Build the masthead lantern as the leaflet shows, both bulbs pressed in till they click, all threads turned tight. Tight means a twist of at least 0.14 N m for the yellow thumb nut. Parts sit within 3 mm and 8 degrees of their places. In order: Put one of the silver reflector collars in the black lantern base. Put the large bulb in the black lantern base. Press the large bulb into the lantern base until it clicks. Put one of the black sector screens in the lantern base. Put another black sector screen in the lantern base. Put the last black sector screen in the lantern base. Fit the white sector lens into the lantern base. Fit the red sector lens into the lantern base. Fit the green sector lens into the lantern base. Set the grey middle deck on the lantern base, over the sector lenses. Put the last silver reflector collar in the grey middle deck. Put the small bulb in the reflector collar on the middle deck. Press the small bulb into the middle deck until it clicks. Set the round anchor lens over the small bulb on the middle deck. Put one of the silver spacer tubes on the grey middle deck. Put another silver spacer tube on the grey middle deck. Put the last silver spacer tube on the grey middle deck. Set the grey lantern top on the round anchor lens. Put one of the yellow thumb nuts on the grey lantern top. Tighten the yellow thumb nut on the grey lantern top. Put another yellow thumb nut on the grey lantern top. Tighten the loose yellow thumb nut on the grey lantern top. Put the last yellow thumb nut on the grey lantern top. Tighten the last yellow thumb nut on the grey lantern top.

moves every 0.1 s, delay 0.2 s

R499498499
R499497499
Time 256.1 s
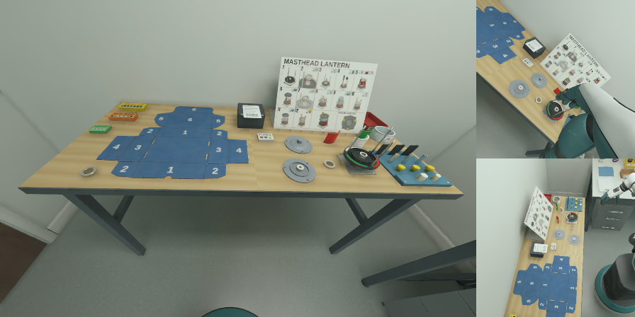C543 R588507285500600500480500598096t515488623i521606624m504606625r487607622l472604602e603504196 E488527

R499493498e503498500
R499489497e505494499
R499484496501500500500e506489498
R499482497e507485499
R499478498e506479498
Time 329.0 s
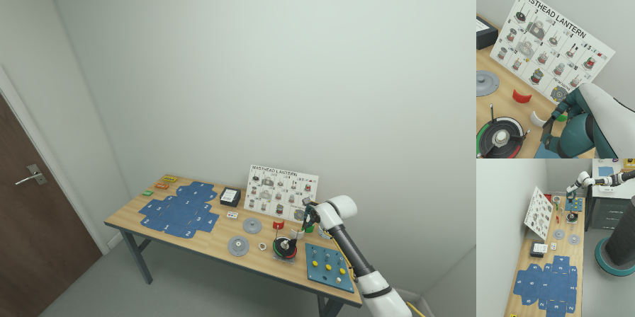C527 R572645376480598502511500599016t515525624i515567626m507545563r490542556l478542551e583622272 E488527

R462488507500458501500
R463490507500459501500
R465494506500461500500
R471502504501468500500
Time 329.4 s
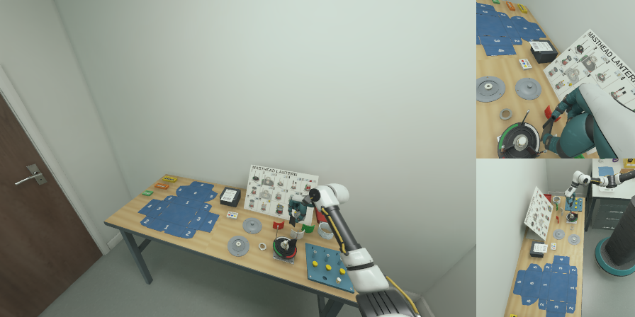C527 R557641378482598490455501589016t515525624i515567626m507545563r490542556l478542551e577619284 E488527

R480512502501479500500
R490516500500488500500
R496511499t502509498i501491497r500501499
Rt502506499i500494498r500501500
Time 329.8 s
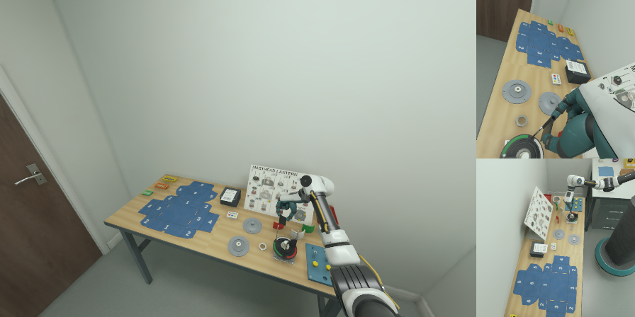C527 R548644380486598484425500566016t515525624i515567626m507545563r490542556l478542551e566614296 E488527

Ri500494499m500500502r500500501l500500501
Rr500499502
Rt500506499m500499502l501499502
hold
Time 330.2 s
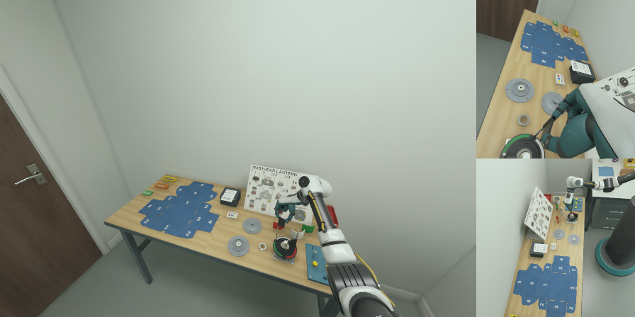C527 R547646380487598484423500564017t516524624i515568626m507545564r490543557l478542552e564614297 E488527

hold
R499498499
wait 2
R499498499500501500500
R499498500500503502500
R499499500500504502500
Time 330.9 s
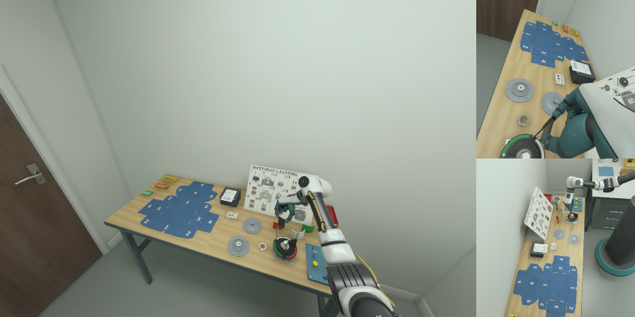C527 R547646380487598484423500564017t516524624i515568626m507544565r490542558l479541553e564614297 E488527

R500501500
R500503499
R499505498
R499505498t499506499m500500501r500500501
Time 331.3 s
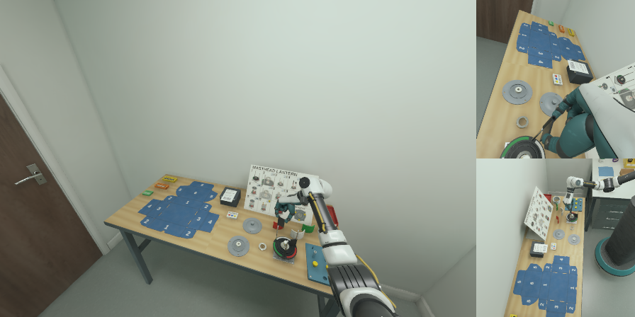C527 R547646380484597484426499567017t516524624i515568626m507544565r490542558l479541553e565614296 E488527

R499505498
R499504499
R499503499
hold
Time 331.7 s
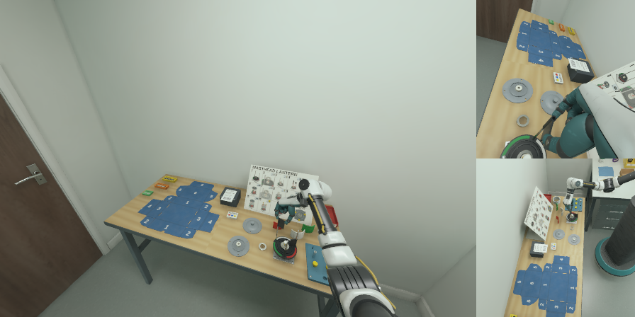C527 R547649380484597484426499567017t515524624i515568626m507544565r490542559l479541553e564615296 E488527

Rt500507499i501493498
hold
Rt501506499
R499500498i501494499
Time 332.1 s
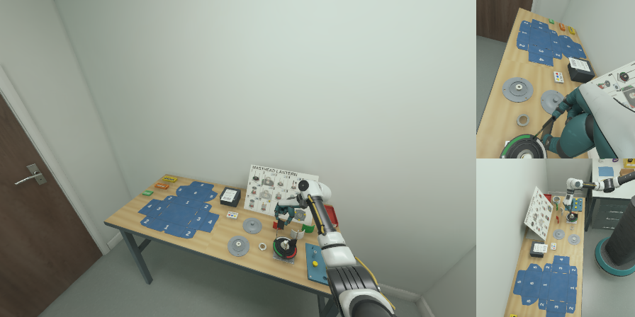C527 R547650380484597484426499567017t514524624i515567626m507544566r490542559l479541553e564615296 E488527

R499509498t501507499
R499520499
R499530499
R499533499
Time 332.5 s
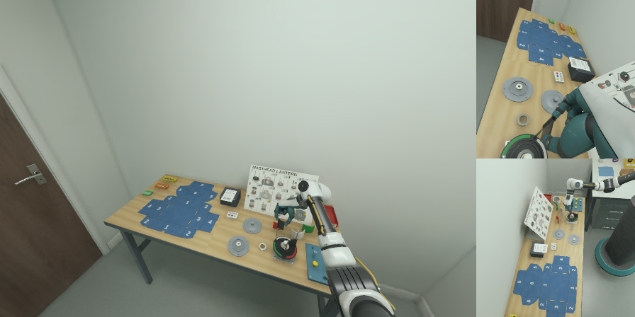C527 R547651380484597484426499567017t515524624i515567626m507544566r490542559l479541553e564616296 E488527

R499534499
R499534499
R499530499
R499524498
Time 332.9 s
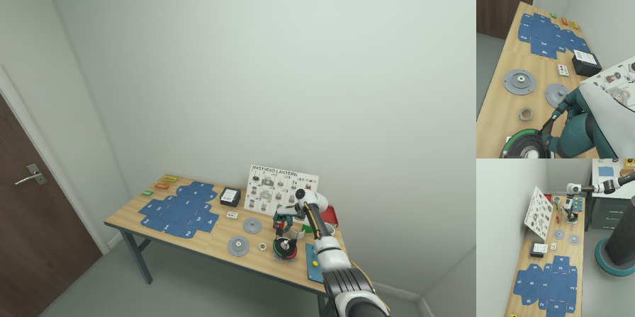C527 R547665380484597484426499567017t515524624i515567626m507544566r490542559l479541553e561617296 E488527

R499513498
hold
R500499499
hold
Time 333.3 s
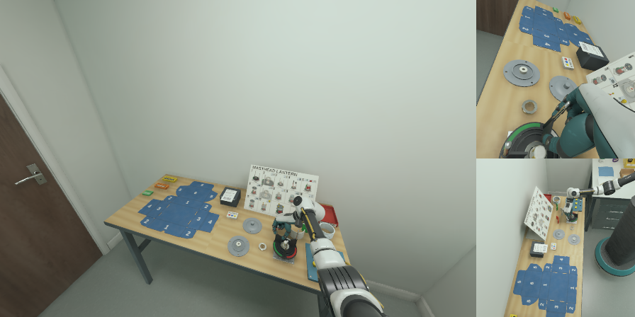C527 R547675380484597484426499567017t515524624i515567626m507544566r490542559l479541553e559617297 E488527

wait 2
Rt500503499i500497499
Rt499500500i500499500
Rt500498500i500502500
Rt500496500i500504500
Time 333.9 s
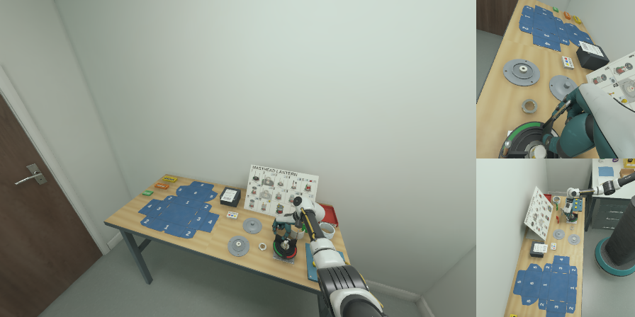C527 R547676380484597484426499567017t515524624i515567626m507544566r490542559l479541553e559616297 E488527

R499497499t500495500i500505500
Rt500498500i500504500m500500502r500500501l500500501
Rm500500505r500499504l500498503
R499498498m500500506r500499505
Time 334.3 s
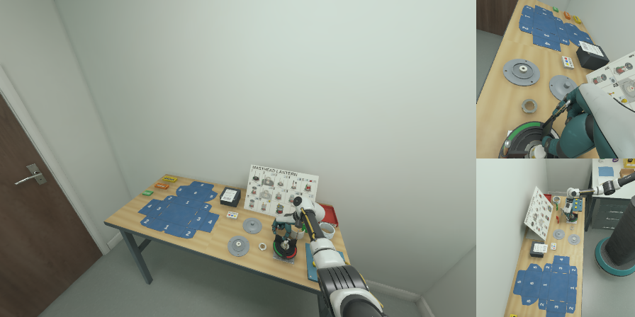C527 R547676380484597484426499567023t514520624i515572626m507544566r490542559l479541553e559616297 E488527

Rt501501500m499500505r500499505l501498503
Rm499500503r500500502l500500502
R499492499m500500502r500500502l500500502
R499482499
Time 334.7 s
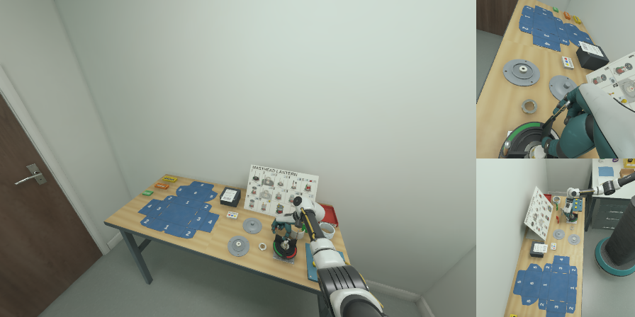C527 R547675380484597484426499567024t514520624i515574626m507544572r490541564l479538557e559617297 E488527

R499467499m500500501l500500501
R499454498l500501501
R499448498
R500451498
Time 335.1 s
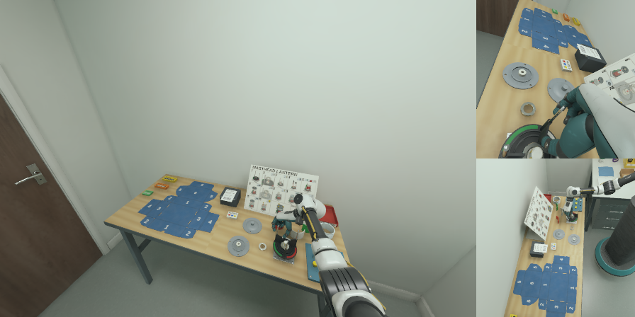C527 R547669380484597484426499567024t515520624i515574626m506543574r490541566l478538559e560617296 E488527

R504460493500496500500
R512468484502490499500
R522478471504484498500
R531487459505478498500
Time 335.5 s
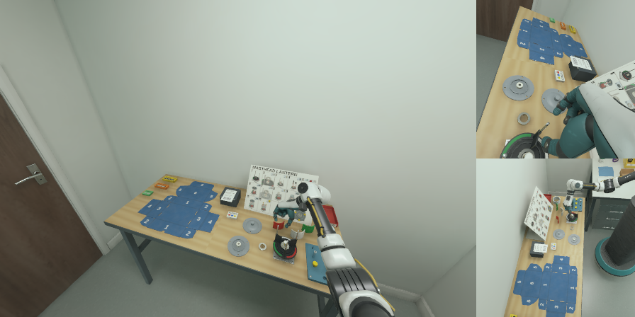C527 R548651380485598484425499566024t515520624i515574626m506543574r490541566l478539559e565616295 E488527

R535493454506474498500
R536495453506473498500
R531496459506476499500
R524497467504481500500
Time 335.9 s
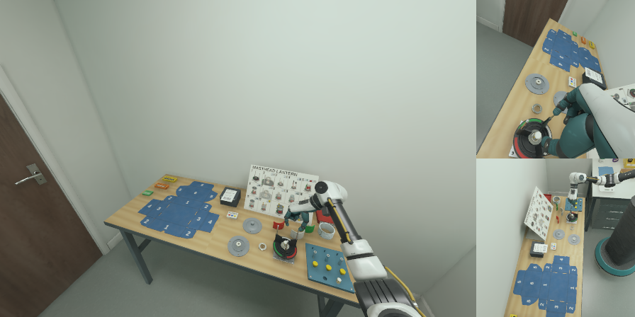C527 R559645366492599488410498543024t515520624i515574626m506543574r490541566l478539559e580614287 E488527

R515498479503487500500
R507499490
hold
hold
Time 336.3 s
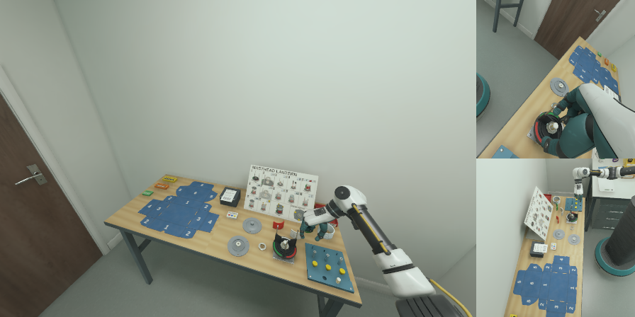C527 R569644353496600493401497517024t515520624i515574626m506543574r490541566l478539559e593609278 E488527

hold
R499498499 B500500501
B503496508
B507490520
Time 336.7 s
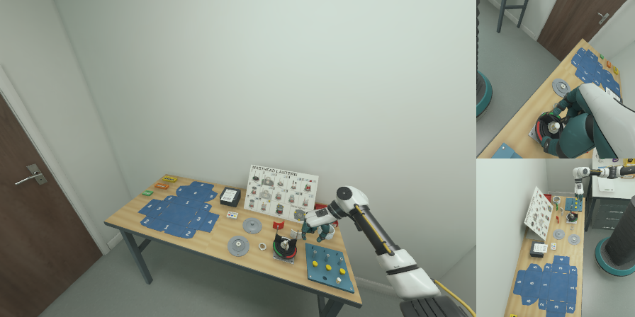C527 R570645353496600493401497515024t515520624i515574626m506543574r490541566l478539559e594609277 E488527

B513483535
B518477548
B523472559
B526469567
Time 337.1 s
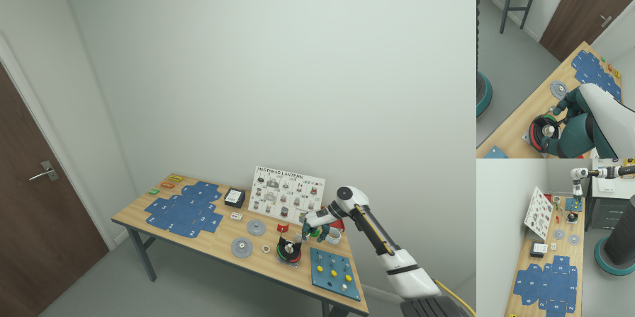C527 R571644354496600494401497515024t515520624i515574626m506543574r490541566l478539559e595609279 E488527

B527467571
B527467572
B527467571
B526469567
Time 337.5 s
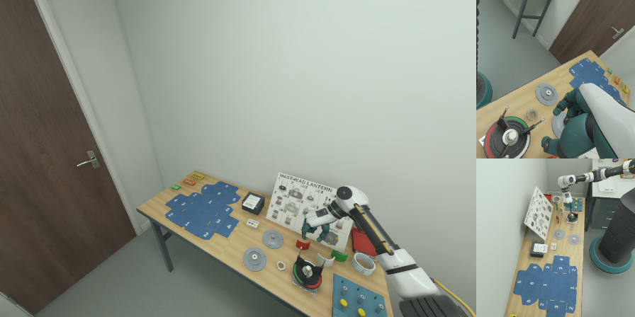C527 R570645353496600493401497515024t515520624i515574626m506543574r490541566l478539559e593609277 E488527

B522473558
B517479547
B513484535
B508491520
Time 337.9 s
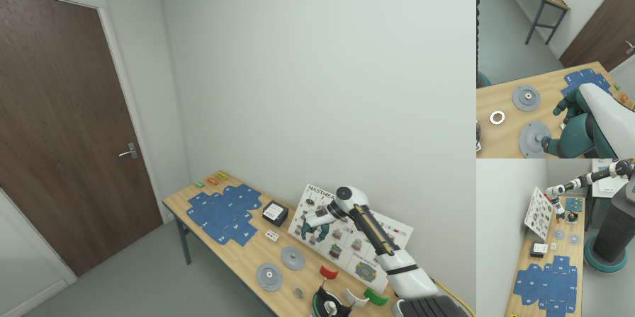C527 R569645352496600493401497515024t515520624i515574626m506543574r490541566l478539559e593609276 E488527

hold
hold
hold
hold
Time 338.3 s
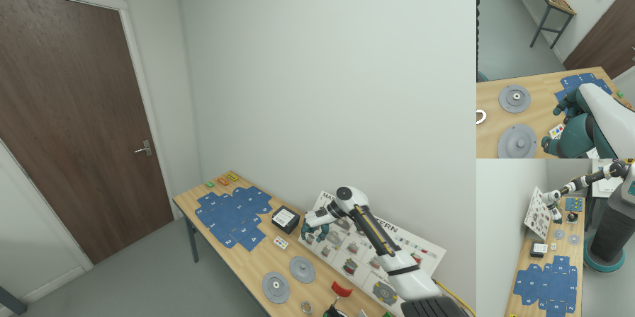C527 R569645352496600493401497515024t515520624i515574626m506543574r490541566l478539559e593609275 E488527

hold
hold
hold
hold
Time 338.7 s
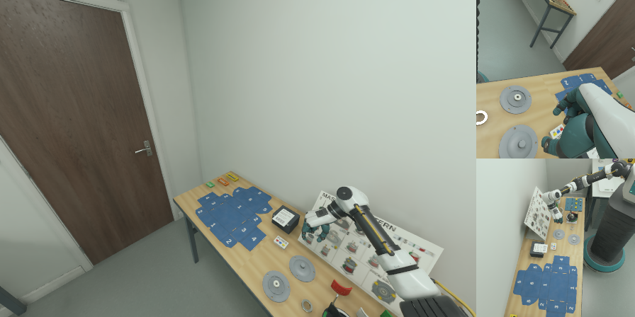C527 R570645353496600493401497515024t515520624i515574626m506543574r490541566l478539559e594609278 E488527

hold
hold
hold
E495502
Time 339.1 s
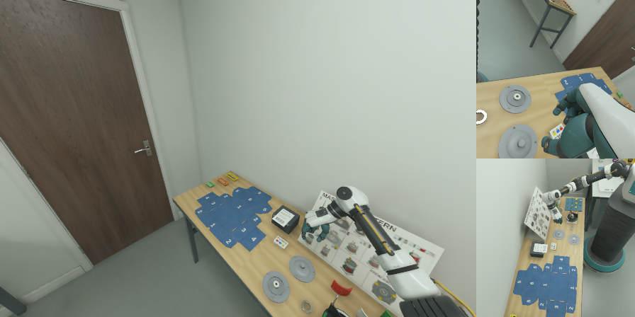C527 R570645353496600493401497515024t515520624i515574626m506543574r490541566l478539559e594609277 E488527

E476511
E446526
E412542
E383556
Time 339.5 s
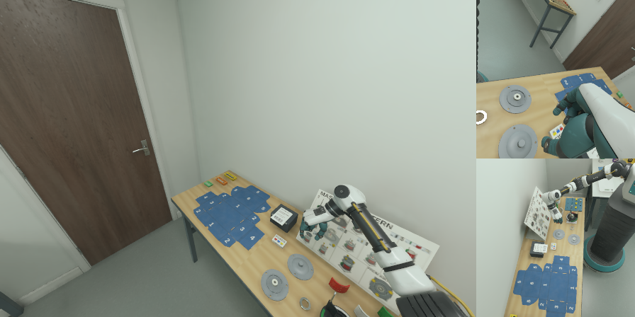C528 R566644355496600493401497513024t515520624i515574626m506543574r490541566l478539559e592609280 E486528

E366563
E362565
E374560
E398548
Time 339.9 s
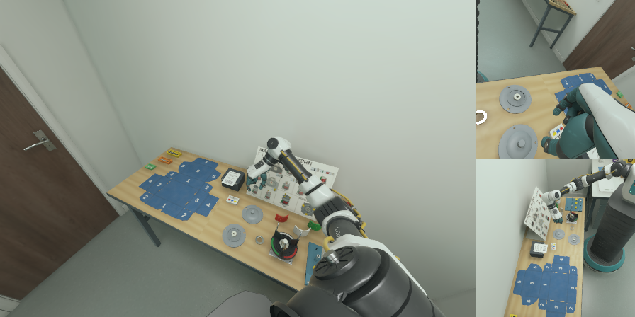C540 R505639374499600492405497469024t515520624i515574626m506543574r490541566l478539559e560604317 E461540

E434532
hold
hold
hold
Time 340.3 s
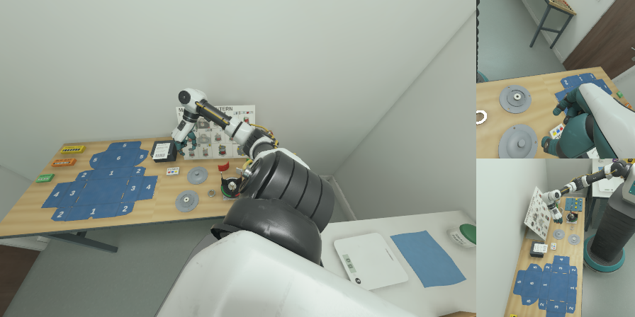C553 R436634364503600493429497429024t515520624i515574626m506543574r490541566l478539559e511599339 E434552

hold
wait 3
Rt500498500i500502500m500500502
Rt500490501i501511501m499501515
Rt500479501i502521501m498519539
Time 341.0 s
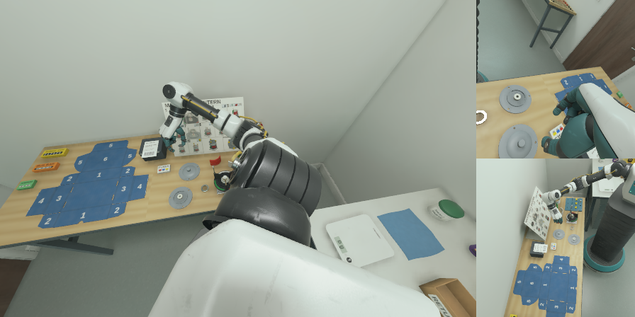C554 R430634361503600493433497426024t515520624i515574626m506543574r490541566l478539559e506598340 E431554

Rt500473499i505523499m498544546
Rt500478497i507519497m499553531
Ri506511498m502544511
Rm502523501
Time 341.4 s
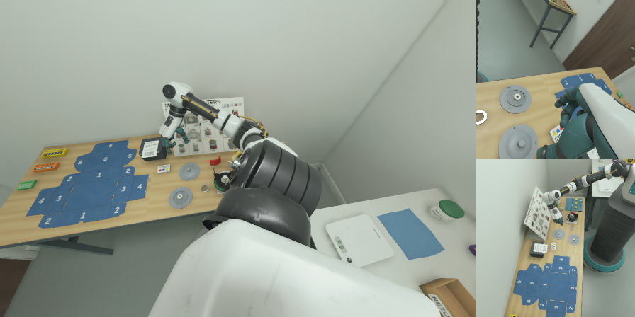C554 R430634361503600493433497426064t515500626i517595627m504562615r490541566l478539559e506598340 E431554

hold
hold
hold
R510503500501495501500t500516502i500487501m500490500
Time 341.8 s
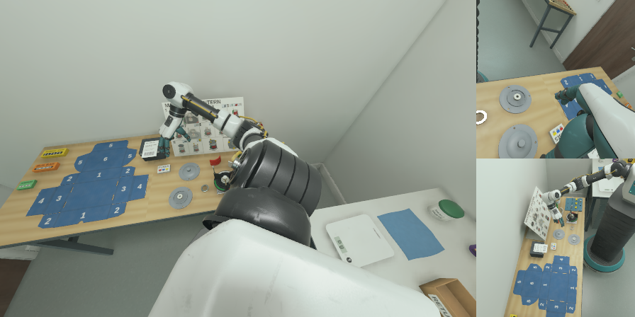C554 R430634361503600493433497426096t515488623i523606624m506606625r490541566l478539559e506598340 E431554

R522508501501490502500t500518502i500486501m500488500
R536515503502483504500t500515501i500488500m500488500
R546520503502478505500t500511500i500489500m500488500
R553524504502475506500t500512500i500488500m501488500
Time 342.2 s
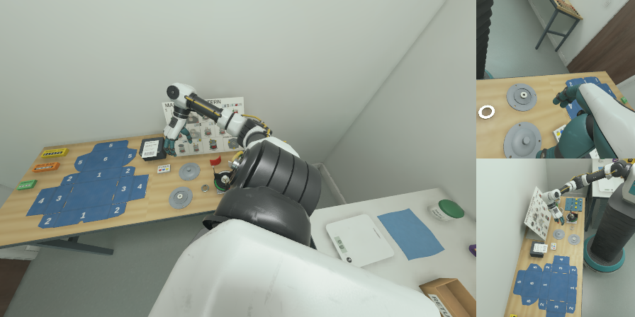C554 R435636362502600494440497420076t515503625i523592625m506595625r490541566l478539559e510597341 E431554

R556525505502473507500t500513500i500488500m501488500
R557525506501472507500t500511500i500488500m500488500
R556525505501472507500t500509500i500488500m500488500
R557526506500472507500t500509500i500489500m500488500
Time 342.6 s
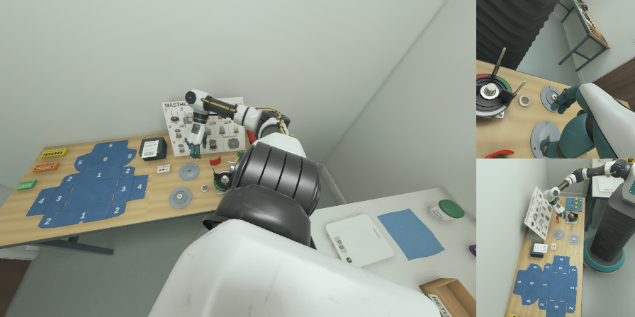C554 R456646364494600497471495404047t515517625i523578626m507580626r490541566l478539559e523590343 E431554

R556525506499472507500t500503500i500494500m500494500
R554524506498473506500t500504500i500496500m500494500
R550522505498475506500t500503499m500498499
R541518504498480505500t501509498i500495499m500496499r500500498l501500498
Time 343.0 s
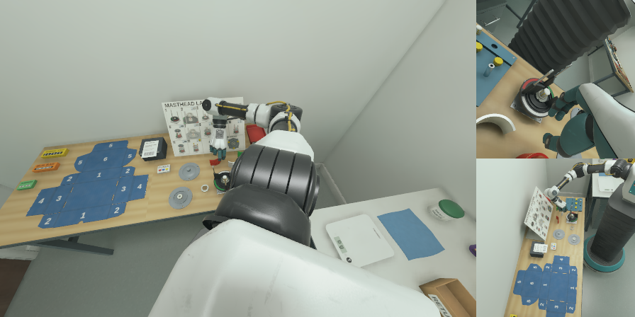C554 R478657367486599493510494401027t515525625i523566626m506568626r490541566l478539559e532584344 E431554

R530513503499485503500t500502500i501500500m500499500r499500500l501500500
R516506500500491501500i500501500r500500501
Rl500500501
R500498499t500499500
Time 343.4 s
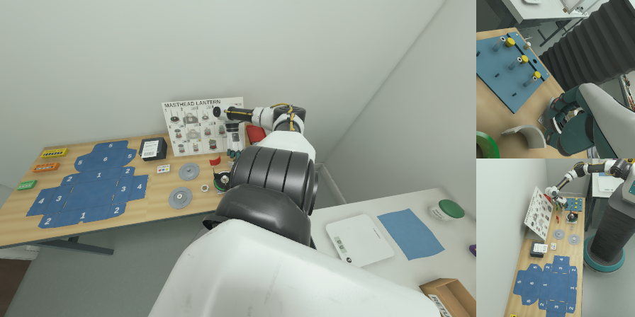C554 R493664369483598486535493407018t515531624i524563625m506565625r490540565l479539559e535584342 E431554

hold
hold
hold
hold
R499499499
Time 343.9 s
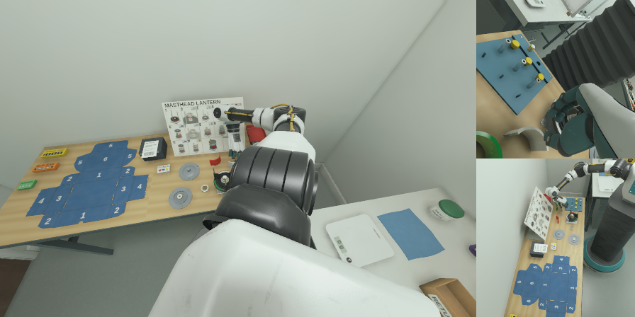C554 R494665369483598486537493407021t515529624i523565625m506565625r490541566l479539559e535585342 E431554

hold
hold
hold
R499509499
R499520499
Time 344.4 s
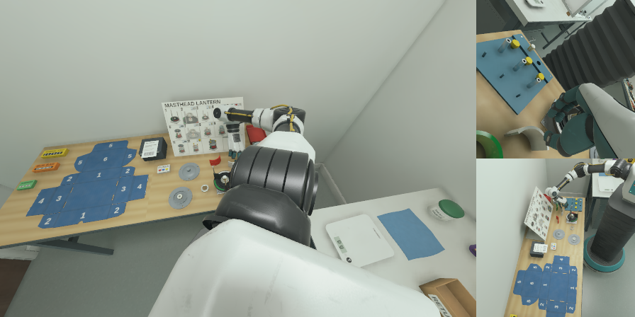C554 R494665369483598486537493407021t515529624i523565625m506565625r490541566l479539559e535585342 E431554

R498527498
R499524498
R499515498
hold
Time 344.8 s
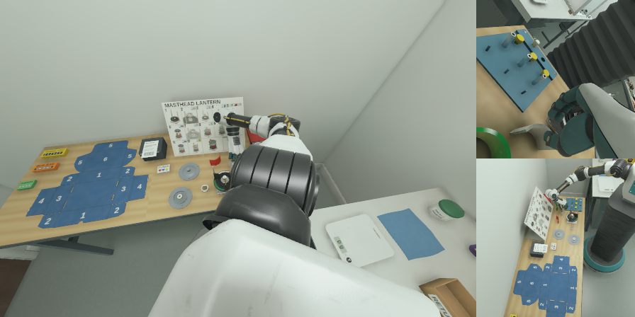C554 R493672369483598486537493407021t515529624i523565625m506565625r490541566l479539559e531593339 E431554

hold
hold
Rt500505500i500495500m500495500
hold
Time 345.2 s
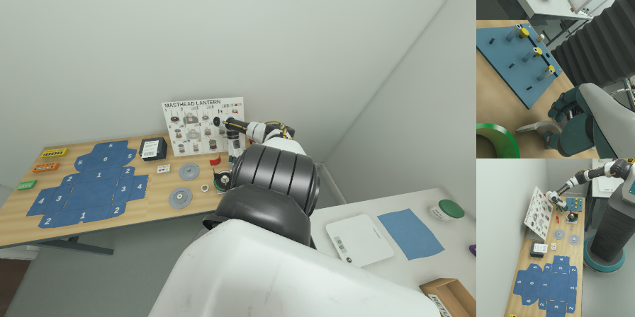C554 R493676369483598486537493407021t515529624i523565625m506565625r490541566l479539559e528597337 E431554

Rt500505500i500495500m500495500
Rt500504500i500495500m500495500
Rt500504500i500495500m500495500
Rt500504500i500494500m500495500
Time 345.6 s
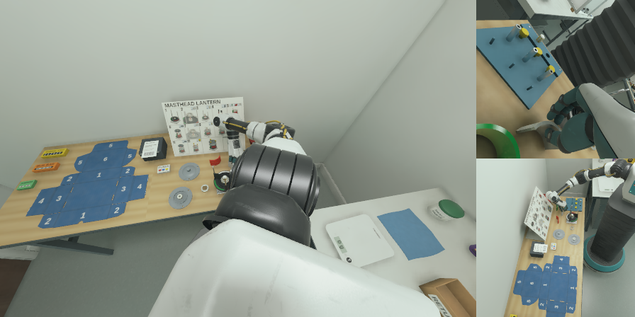C554 R493676369483598486537493407010t515534624i523559626m506559625r490541566l479539559e528597337 E431554

Rt500504500i500494500m500494500
Rt500504500
Rt500504499i500498499m500499499
Rt501510496i499496497m499498497r500500498l500500498
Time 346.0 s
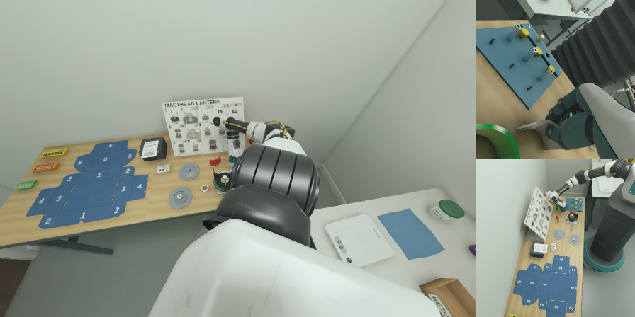C554 R493676369483598486537493407001t515537625i524553626m507553626r490541566l479539559e528597337 E431554

Rt501515494i498494497m499495496r500500497
Rm499493496l501500497
R499497498i498493497r500500497
R499494498m500493497r499500497l501501498
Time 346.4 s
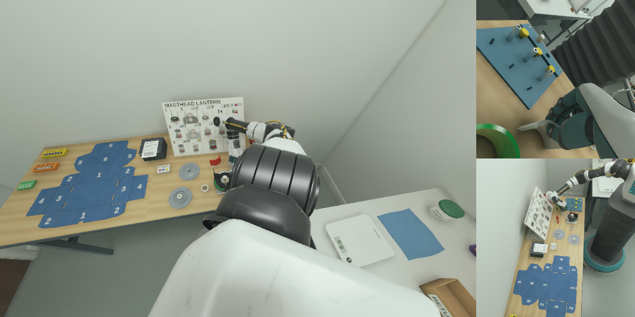C554 R493676369483598486537493407000t515540624i524553625m506554625r491541564l479539558e528597337 E431554

R500491499l500500498
R500488499r500500497l500500498
R500490499
R500493499t502513495r500501497l500501498
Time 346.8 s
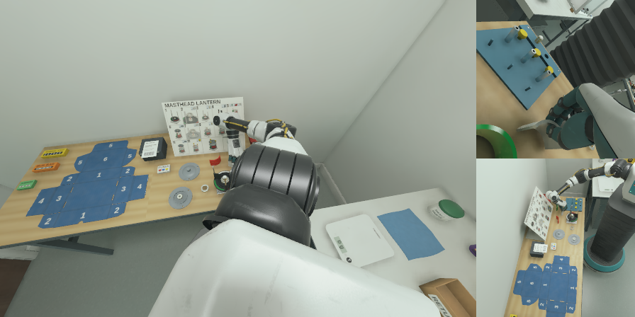C554 R493674369483598486537493407000t515539624i523553625m507553625r490540561l479540555e529596337 E431554

hold
hold
Rr500501498l500501498
R499496499500501500500
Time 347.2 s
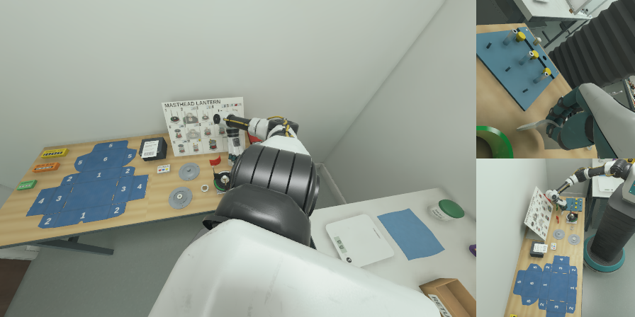C554 R493672369483598486537493407000t515539624i523553625m507553625r490541558l479541553e531594338 E431554

R496486498500503500500
R492475497500508500500r499501499
R481469493500519500500
R470471490500530500500
R461479488500538500500
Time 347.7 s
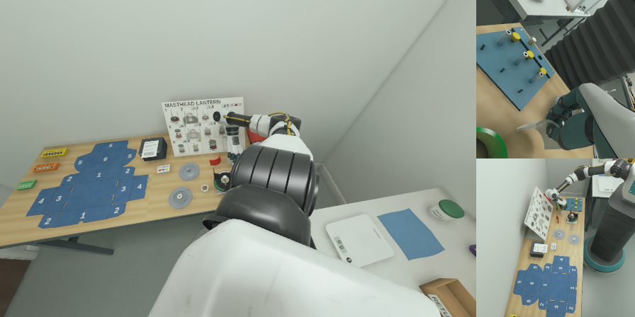C554 R492668368483598487532493406000t515539624i523553625m507553625r490542556l478541551e533589340 E431554

R457487488500541501500
R455493488500543501500
R455495488500543501500
R455497488500544501500
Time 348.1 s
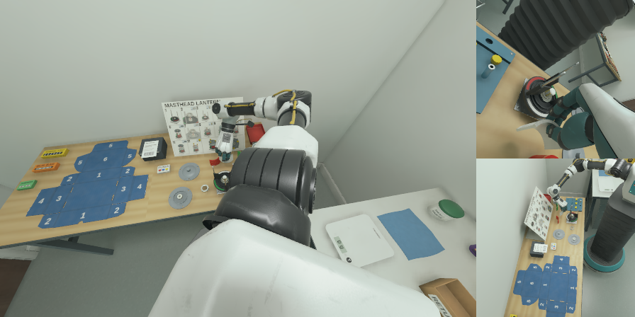C554 R478660365479598497486494401000t515539624i523553625m507553625r489543556l478542551e537572346 E431554

R458497489500541501500
R469498492500530501500
R481498495500519501500
R489499497500512501500
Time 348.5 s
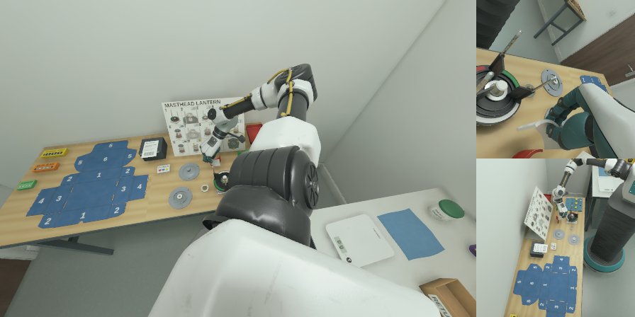C554 R461659361481598509435494425000t515539624i523553625m507553625r489543556l478542551e535558350 E431554

R491499497500509501500
R492499497500509500500
R492498497501509500500
R492498497501509500500
